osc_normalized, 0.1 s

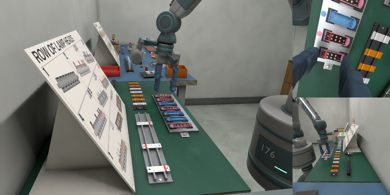R 406 -362 45, 10 -4 -99, 96 -26 11, 49. Base. Camera 783 357 310, -39 -85 -35, -91 40 2

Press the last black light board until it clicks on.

[0.000, 0.000, 0.000, 0.000, 0.000, 0.000, -0.09, 0.000, 0.000, 0.000]
